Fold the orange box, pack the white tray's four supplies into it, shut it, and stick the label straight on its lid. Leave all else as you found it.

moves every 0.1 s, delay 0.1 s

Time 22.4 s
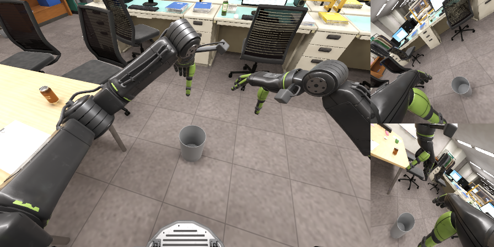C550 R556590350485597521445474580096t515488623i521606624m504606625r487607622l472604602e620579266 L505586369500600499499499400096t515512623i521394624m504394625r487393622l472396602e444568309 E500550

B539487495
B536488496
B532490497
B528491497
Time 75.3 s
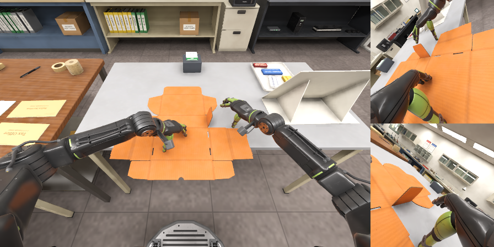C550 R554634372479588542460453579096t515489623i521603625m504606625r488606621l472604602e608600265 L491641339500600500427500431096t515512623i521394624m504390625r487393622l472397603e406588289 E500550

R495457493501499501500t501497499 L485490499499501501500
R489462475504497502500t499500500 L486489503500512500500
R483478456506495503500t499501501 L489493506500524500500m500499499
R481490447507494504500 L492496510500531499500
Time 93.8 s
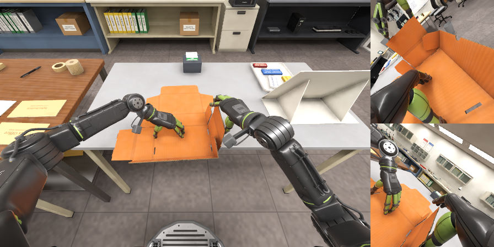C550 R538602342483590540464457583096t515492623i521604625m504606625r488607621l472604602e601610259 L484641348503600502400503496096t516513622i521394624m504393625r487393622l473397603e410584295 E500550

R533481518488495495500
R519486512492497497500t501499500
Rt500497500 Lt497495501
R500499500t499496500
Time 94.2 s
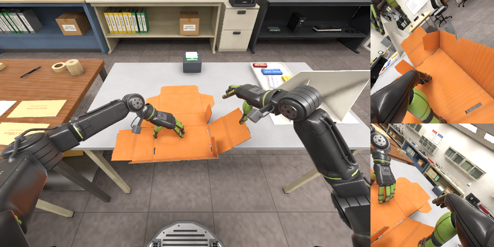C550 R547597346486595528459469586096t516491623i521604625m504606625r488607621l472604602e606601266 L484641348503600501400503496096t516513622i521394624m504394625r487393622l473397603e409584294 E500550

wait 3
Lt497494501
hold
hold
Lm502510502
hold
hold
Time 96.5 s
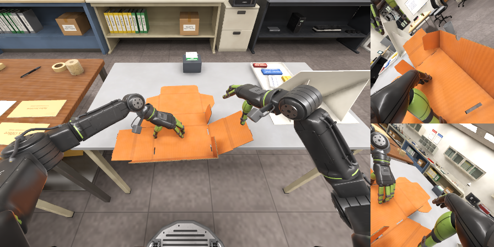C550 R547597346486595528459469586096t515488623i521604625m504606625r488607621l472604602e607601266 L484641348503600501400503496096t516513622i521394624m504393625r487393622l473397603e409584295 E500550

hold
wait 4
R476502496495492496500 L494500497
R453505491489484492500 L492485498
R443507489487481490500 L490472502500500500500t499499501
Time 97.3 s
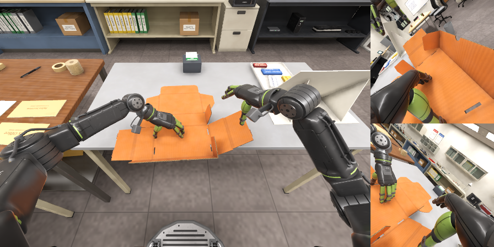C550 R540598345488597522451475583096t515488623i521604625m504606625r488607621l472604602e601599274 L482640347502600500400502496096t513508623i521394624m505400627r487393622l473397603e408582294 E500550

R445510487488481490500 L489466505501499497500t501503501m499495499
R451519487490483491500 L483471508502496493500t502504500m498491498e485490494
R460531490492487493500 L478478513503493489500
R474543494495492496500 L475485517504491485500
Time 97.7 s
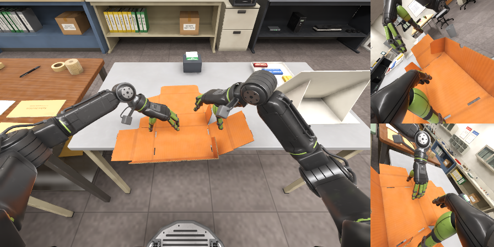C550 R519606339499600503428497570096t515488623i521604625m504606625r488607621l472604602e588598285 L477628350509600503401509492096t514511623i521394624m504396626r487393622l473397603e402579291 E500550

R487551496497496499500 L474491519504491484500
R495554498 L473493520505490484500
R498552499 L472493520505490484500
R499542499501500500500 L472493519505490483500
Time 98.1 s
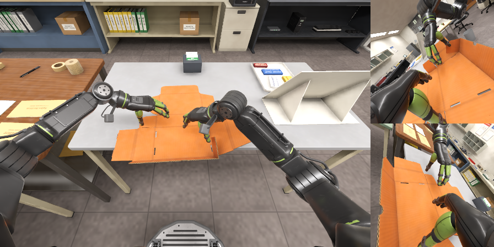C550 R513628338501600498425502566096t515488623i521604625m504606625r488607621l472604602e586606278 L466624359532594512408534480096t515512623i521394624m504394626r487393622l473397603e397583284 E500550

R500530499 L472493519505490483500
R500520499 L473494519505490484500
R501513499502500500500 L474494520505490484500
R502506497507500500500 L474494520504490484500
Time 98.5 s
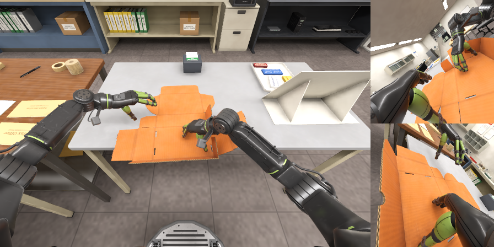C550 R513640338501600499425502566096t515488623i521604625m504606625r488607621l472604602e586609275 L456621368549584523421554471096t515512623i521394624m504394626r487393622l473397603e397588281 E500550

R502505495512500500500 L477497518504491485500e510509502
R502502495515500501500 L488507511503494491500e509507503
R502502494517500501500 L500517503
R503502494517501501500 L507521500
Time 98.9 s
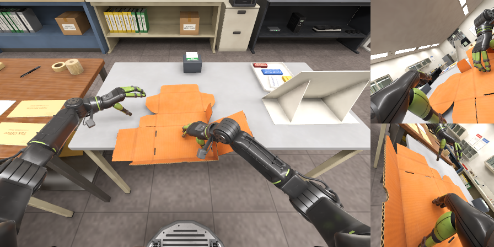C550 R513640338500598518424488564096t515486622i521604625m504607625r488607621l472604602e590612267 L447621376562571534438571465096t515512623i521394624m504394626r487393622l473397603e402593281 E500550

R503502494516500501500t501502501 L509520500500500500500
R503503496510500501500 L515514501
R502504498504500501500 L520507501
L524502501
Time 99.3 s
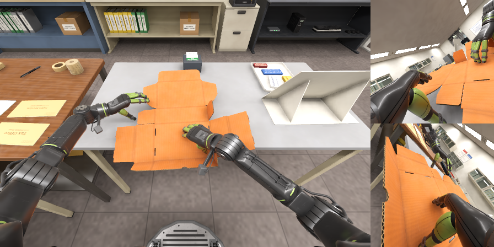C550 R513639337499593536425476561096t514488623i521604625m504607625r488607621l472604602e591615261 L452629377562570535439571466096t515512623i521394624m504394626r487393622l473397603e407596283 E500550

R502504500499500500500t502501501m500499501 L523500500
R502504502493500500500t503502501 L516497500
R501504504487500500500 L508495500
R501504505484500500500t503506502 L505494499t503499501
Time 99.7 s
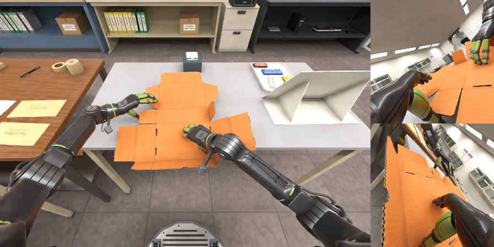C550 R513640337500596529425481563096t514484622i521604625m504606626r488607621l472604602e590613266 L459629377562571535438571466096t513513622i521394624m504394626r487393622l473397603e409598283 E500550

R501504504483500500500 L504494499
R501505504483500500500t503508503 L502493499t503498501
R500504503484500500500 L503492500
R500503501490500500500t502509503 L510488500
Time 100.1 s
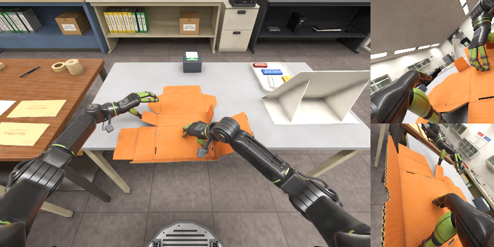C550 R513640339501600505425497566096t516486622i521604625m504606625r488607621l472604602e587609275 L460627377562571534438571466096t516513623i521394624m504394626r487393622l473397603e408597283 E500550

Rt500504501m500501500 L519484501499500501500e496494502
Rt498498499 L525486502498500504500e497491506
R502506498t498496498m500502500 L529490502497500506500e500490509
Rt498496498m501502500 L530494503496500507500t501498501
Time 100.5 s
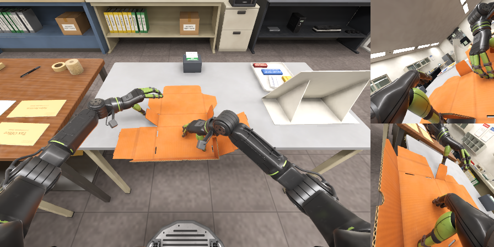C550 R512640339500600501425499566096t516491624i521604625m504605625r488607621l472604602e587609275 L468622378559574533435567464096t516513623i521394624m504394626r487393622l473397603e407594285 E500550

Rt499497500m501503501 L530498503496499507500
L529504503496499507500
Rm500503501 L528509503496500507500t500499501
L525513503497500507500
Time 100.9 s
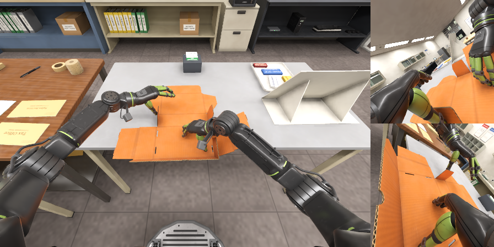C550 R512640339500600501425499566096t515487622i521604625m504605625r488607621l472604602e586609275 L481623379550582528429558460096t516512623i521394624m504394626r487393622l473397603e411590291 E500550

Rt500501501m500503501 L521515502497500506500
Rm500504501 L515515501498500504500t499499501
L510512501499500502500
L505507500
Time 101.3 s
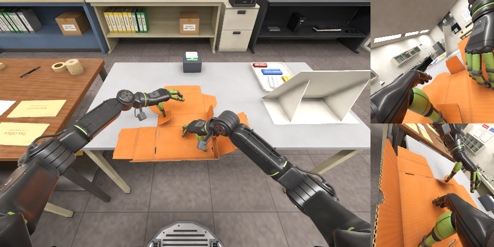C550 R512640339499600502425498566096t515488623i521604625m504605625r488607621l472604602e586609275 L488629380544587525424550458096t515512623i521394624m504394626r487393622l473397603e416590294 E500550

hold
hold
Rm499505500
hold
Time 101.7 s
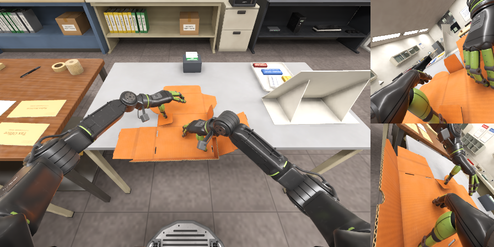C550 R512640339499600502425498566096t515488623i521604625m504605626r488607621l472604602e586609275 L489630380543587524424550458096t515511623i521394624m504394626r487393622l473397603e417590294 E500550

Lt500501500
L499497500
R501508498498500499500 L493486500500502499500
R501510498499500500500 L486473500501503498500e486486501
R501511498499500501500m500506499 L477470499e480485498
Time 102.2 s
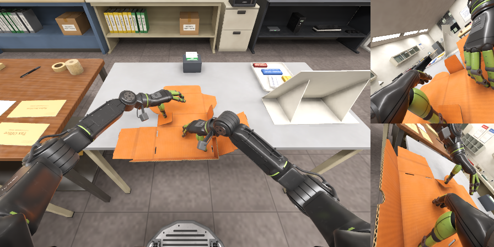C550 R512640339498600503425497566096t515488623i521604625m504605626r488607621l472604602e587609274 L487626380545586524424551459096t515513623i521394624m504394626r487393622l473397603e414587295 E500550

R501512498499500500500t501500500 L473472498
R502512497499500500500t501502501 L480467493500494500500
Rm500501500 L487462486500487500500
Rt502505502m500500501 L480477475500484500500
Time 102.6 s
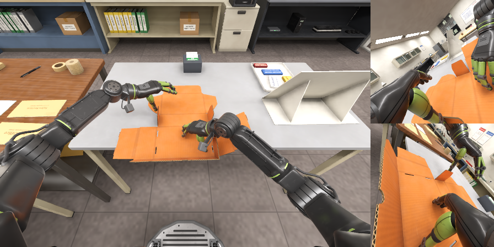C550 R512641339497600503425496566096t514484622i521604625m504610624r488607621l472604602e588610273 L478613378544586527427552455096t515513623i521394624m504394626r487393622l473397603e401580290 E500550

Rt502505502m500499501 L467497468500482500500e452472466
Rt502506502m500498501 L465506468499484500500
Rm500496501 L472505473499488499500
Rt503506502 L477506477498489500500e481505469
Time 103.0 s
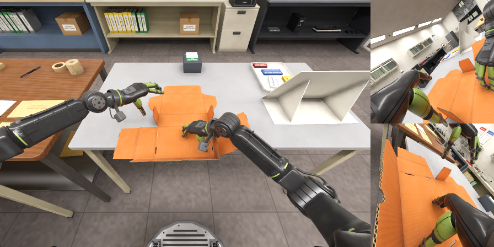C550 R513641340497600503425496566096t514485622i521604625m503611625r488607621l472604602e588610274 L465610366536586537440552439096t515512623i521394624m504394626r487393622l473397603e384570277 E500550

Rt503507502m501495501 L477507475498488501500e485518464
Rt503508503m501494502 L475508470499486501500
Rt503509503m501493502 L475508466499485501500
Rm500492501 L481510461499485501500
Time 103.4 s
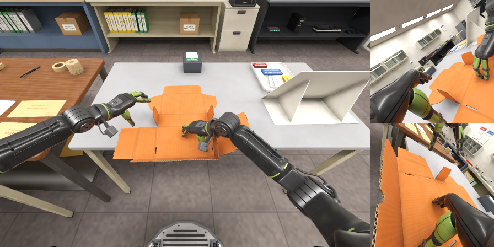C550 R512641339497600503424496565096t514485622i521604625m504611625r488607621l472604602e587610274 L455613356529586541450550430096t515512623i521394624m504394626r487393622l473397603e379576264 E500550

Rt503510503m500491501 L489512457499486501500
L495515454498486501500
Rt504511504m500491502 L499519450497485501500
L507523451497486501500
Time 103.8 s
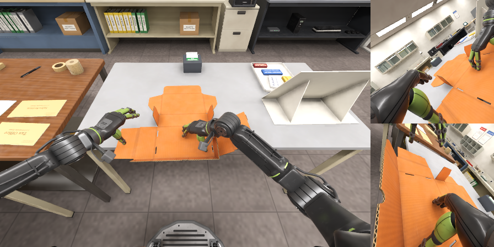C550 R513641340497600503424496565096t514485622i521604625m504609624r488607621l472604602e588610274 L448619335518588545467548419096t515512623i521394624m504394626r487393622l473397603e376582241 E500550

L523529462496489501500
Rt504511503m501491502 L533530479494493502500
Rm501491502 L526519499493497502500
Rt505511503 L513504515493499502500
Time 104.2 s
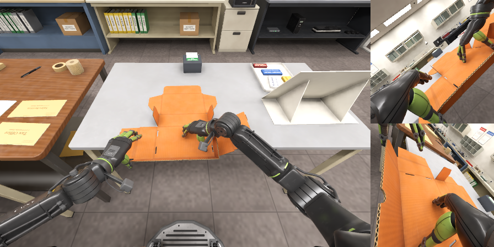C550 R513641340497600503424496565096t514487623i521604625m504607625r488607621l472604602e587610275 L457631321510591541479542412096t515512623i521394624m504394626r487393622l473397603e385599238 E500550

L504493522
Rm500491502 L501487525
Rt504512504 L503488527
L506490527
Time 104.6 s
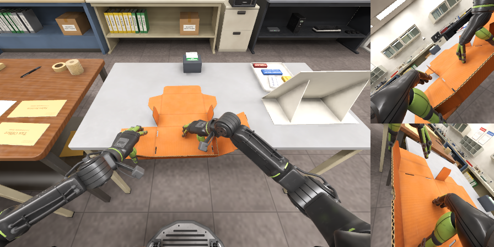C550 R513641340497600503424496565096t515486622i521604625m504607625r488607621l472604602e587610274 L459628330509593537479538410096t515513623i521394624m504394626r487393622l473397603e388601248 E500550

Rt505513504 L511492526e512505526
Rm500492501 L516493525
L520494521t501498501
Rt505513504 L524495516
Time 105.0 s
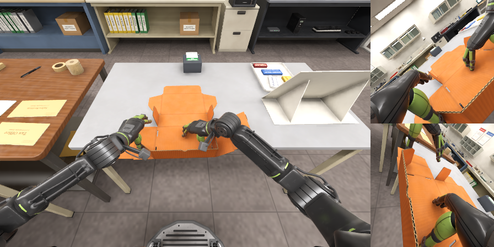C550 R513640340497600503424496565096t515487623i521604625m504606625r488607621l472604602e588610274 L464625341509593537479538410096t515513623i521394624m504394626r487393622l473397603e395604259 E500550

L527496509
L529496502
L529498495
Rt505514504 L527500490
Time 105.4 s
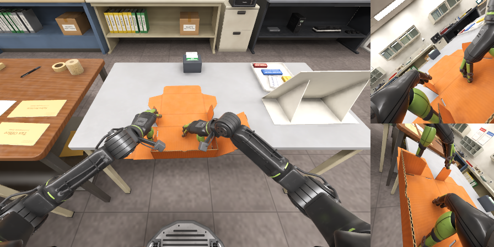C550 R512640340497600503424496565096t515487623i521604625m504606625r488607621l472604602e587610274 L475623344509593537479538410096t515512623i521394624m504394626r487393622l473397603e405609265 E500550

L522502486
L517504484
Rm499492501 L513505485
L509504489
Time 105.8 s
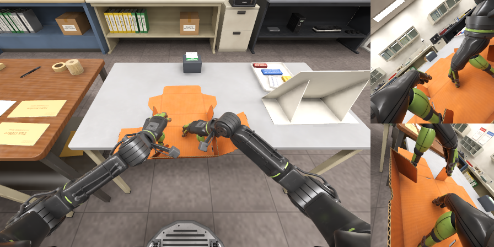C550 R512640340497600503424496565096t515487623i521604625m504606625r488607621l472604602e587609274 L483624338509593537479538410096t514511623i521394624m504394626r487393622l473397603e410613264 E500550

Rt504514503 L505502494t502500500
hold
Lt502501500
Rm500493502
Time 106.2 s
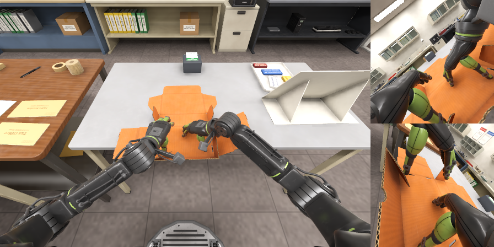C550 R512640340497600503424496565096t515487623i521604625m504606625r488607621l472604602e587609274 L485625335509593537479538410096t515510623i521394624m504394626r487393622l473397603e412615262 E500550

Rt504514504 Lt501502500
hold
Lt501502499
Rt504514504
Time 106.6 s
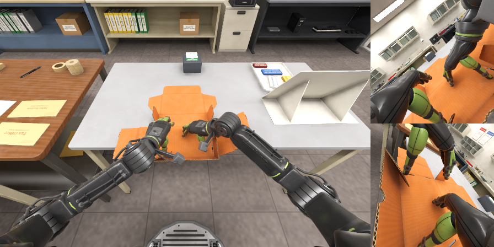C550 R512640340497600503424496565096t515488623i521604625m504606625r488607621l472604602e587610274 L485625335509593537479538410096t516512623i521394624m504394626r487393622l473397603e412615262 E500550

L500500501
Rm499494501 L501501501t500501500
hold
L500500501
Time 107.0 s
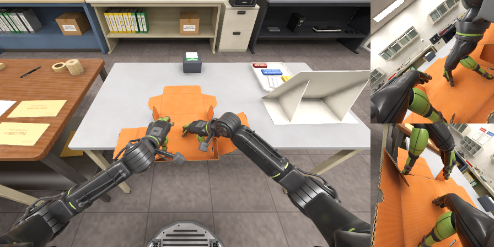C550 R512640340497600503424496565096t515488623i521604625m504606625r488607621l472604602e587610274 L486625335509593537479538410096t516512623i521394624m504394626r487393622l473397603e412615263 E500550

Rm500494501 L500500501t500501500
hold
L500500501
Rm500495501 L493494507e493493506
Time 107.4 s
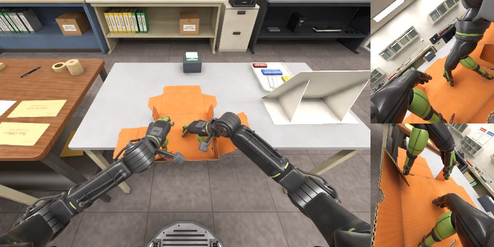C550 R512640340497600503424496565096t515488623i521604625m504606625r488607621l472604602e587610274 L485626336509593537479538410096t515512623i521394624m504394626r487393622l473397603e412615263 E500550

Rt504513503 L484487516t500501500
L477481516
Rt504512503 L474478507
L476474498502500500500t500499500
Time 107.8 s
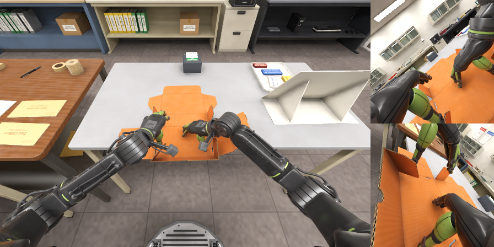C550 R512640339497600503424496565096t515487623i521604625m504606625r488607621l472604602e587609274 L478619341509593537479538410096t515513623i521394624m504394626r487393622l473397603e404609265 E500550

L481471492506498499500
L474482484509496498500
L460501476512496497500
Rm499496502 L467518469514497497500e465488431
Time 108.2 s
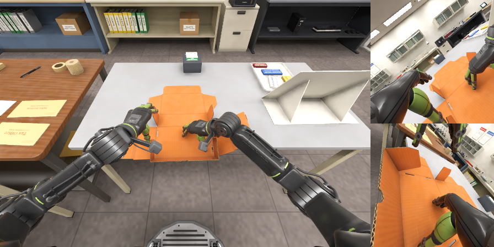C550 R512640339497600503424496565096t515487623i521604625m504605625r488607621l472604602e587609274 L466610336509588546483547414096t515512623i521394624m504394626r487393622l473397603e392604252 E500550

Rt503514504 L487530465515499498500
L507535466514500498500
L525533471513500498500
Rt505513503m500496501 L536524482509501499500
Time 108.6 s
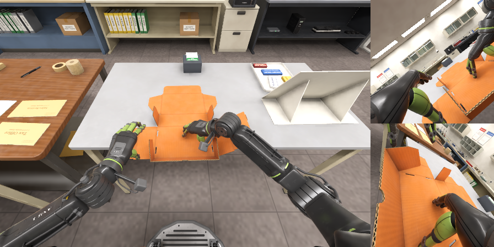C550 R513640340497600503424496565096t514488623i521604625m503606626r488607621l472604602e588610274 L463622322512576564486565426096t515512623i521394624m504394626r487393622l473397603e395609226 E500550

L538509497503502500500
Rt505512503m501496501 L529495512497503501500
R501513499t505512503 L514487522492503501500
Rm500496500 L504486526489503502500
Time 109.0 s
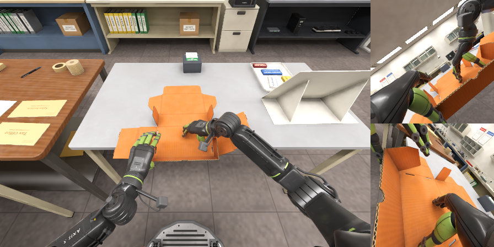C550 R512640340497600503424496565096t515488623i521604625m504606626r488607621l472604602e587609275 L477624322514574566484567428096t515512623i521394624m504394626r487393622l473397603e404617232 E500550

Rt504512503m500496500 L501490528488502503500e496494551
L494497516493499502500
L479508489505495499500
L463516472513492497500t499498501
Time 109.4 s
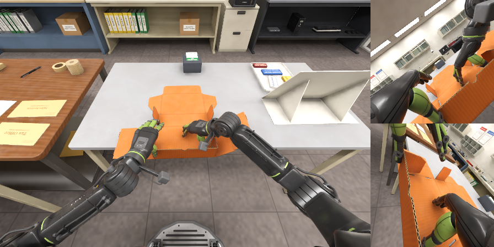C550 R513640339497600503424496565096t516487623i521604625m504606625r488607621l472604602e587609274 L476621330512582556481557420096t516514622i521394624m504394626r487393622l473397603e403615244 E500550

L451519476514491498500e484483432
Rm500497501 L445522488511491499500
L445528498508491500500t500501500
L450532504507490500500e506497473
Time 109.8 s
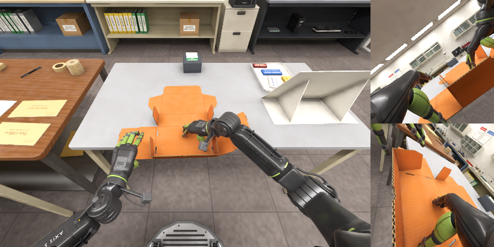C550 R513641340498600503424496565096t515488623i521604625m504606625r488607621l472604602e587609275 L453630322506569572494572431096t515512623i521394624m504394626r487393622l473397603e397608214 E500550

L459530510505491500500
L470522519503494500500
Rm500497502 L485510531
L495497534
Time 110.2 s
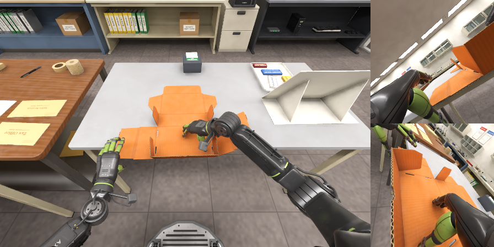C550 R513640340498600503424496565096t515488623i521604625m504606625r488607621l472604602e587609275 L437641328498564577501577436096t515512623i521395624m504394626r487393622l472397603e400611215 E500550

Rt504512503 L498483527
L499472517
Rt503511503 L502465509e483489514
L505462504499502500500t500498501
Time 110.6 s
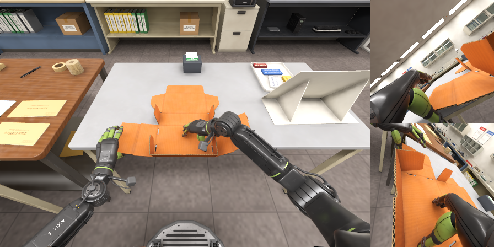C550 R513640340498600503425496566096t516489623i521604625m502607626r488607621l472604602e587609275 L436632338498564577502577436096t515514622i521394624m504394626r487393622l473397603e396610223 E500550

Rt503510503 L511462503498505500500
Rt502509502m503497500 L517464505496507500500t500497501
L522467507493510501500
L526470509492511501500t500497501
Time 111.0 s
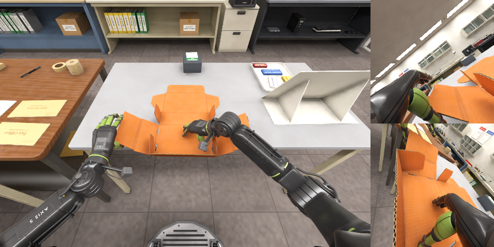C550 R513640340498600503425496566096t516490624i521604625m503607626r488607621l472604602e587610275 L441618339503567574498575433096t515514622i521394624m504394626r487393622l473397603e389604229 E500550

Rt503507503 L530474510491511501500t500497501
Rm502497501 L533479511489510502500t500496501
L536484511487510502500
Rt503507502m502497501 L539489511487509502500e511494549
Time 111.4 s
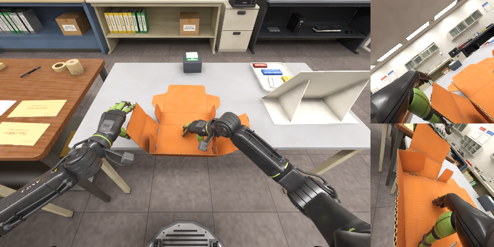C550 R513640340498600503425496566096t515489623i521604625m504606625r488607621l472604602e587610274 L455607343513578562484563424096t515511623i521394624m504394626r487393622l473397603e385595252 E500550

Rt503507502 L540493510488508503500e518499548
L534495508490507503500t500501500
L519498504494504502500
Rt502507502m501498501 L500497502497502501500
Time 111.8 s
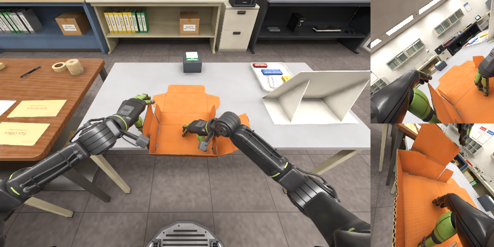C550 R512640340498600503425496566096t516488623i521604625m505606625r488607621l472604602e587609274 L469604345515587547472549417096t514512623i521394624m504394626r487393622l473397603e391595267 E500550

L478492504495502501500
L464486509491504503500t502500500
L462482513488505504500
L470482513489504504500
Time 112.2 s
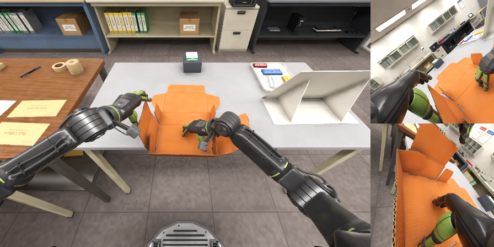C550 R513640340498600503425496566096t515488623i521604625m504606625r488607621l472604602e587609274 L459601348513592537467539414096t515511623i521394624m504394626r487393622l473397603e383582267 E500550

Rm501499501 L485489508493502502500t500501500
hold
Rm500499501
Rt502506502
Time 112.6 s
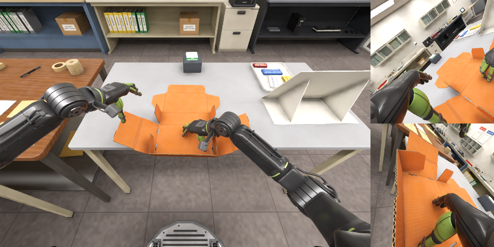C550 R513640340497600503425496566096t515488623i521604625m504606626r488607621l472604602e587609274 L453597350512595528464531412096t515512623i521394624m504394626r487393622l473397603e382578268 E500550

hold
Rt502506502
Rm501500500 L502500500
hold
hold
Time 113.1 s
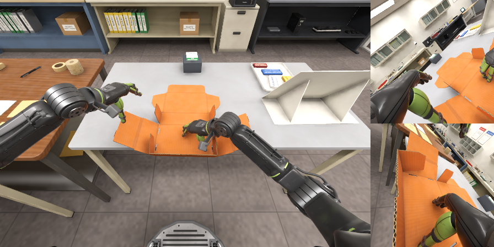C550 R513640340497600503425496566096t515488623i521604625m504606625r488607621l472604602e587610274 L453597350512595529464531412096t515512623i521394624m504394626r487393622l473397603e382578268 E500550

R502504496 L508504512500513505500t500495501i500503501m500503500r500504500l500503502
R502497497500498501500t502505502 L514508525500527509500t500487501i500512501m500512499r500512500l500510505
R498493500500490501500 L516509531500532511500t500486501m500511500l500510505
R495492502500481501500t502501500m499500500 L516508530500531511500t500489501i500511500m500512500r500511499l500510504
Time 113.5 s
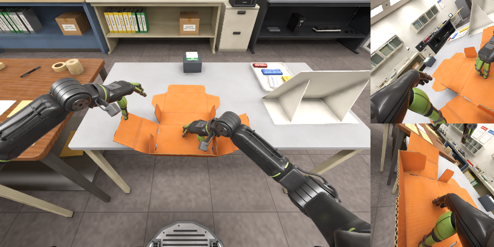C550 R513639339498600502423497563096t516492624i521604625m505606626r488607621l472604602e588608275 L456600357510596525440526424087t515505624i521404626m504402625r488402622l472403606e387577276 E500550

R492493503500475500500t500497499 L516508528501531510500i500511499m500512500r500511500l500511502
R491495503500471500500t498495499 L515508527501532510500i500511500m500512500r500512500l500512501
R491496503500469500500t498496499m500501500 L515510528501532511500t500498498i500512500m500512500r500512500l500512500
R492497504500472500500t499498499 L516512528501531511500t500493499i500512500m500512500r500512500l500504500
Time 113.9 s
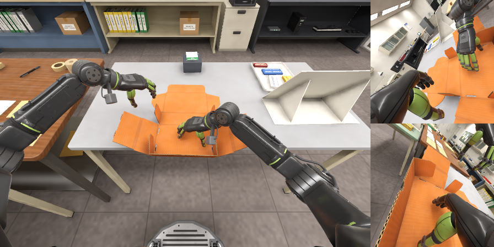C550 R509638340498600500404498529096t516489623i521604625m504606626r488607621l472604602e585602284 L463605369506598521409514460064t515496625i521417625m504417625r488416622l473419609e402575292 E500550

R495503502500482500500 L514519524499526509500t500491500i500505500m500505500r500505500l500504500
R499508500 L510525519497521507500t500489500i500504500m500505500r500505500l500503500
R501512498t500499500 L507530513497516505500t500489500
R500514498 L504535506496508503500t500493499i500506499m500504499r500503500
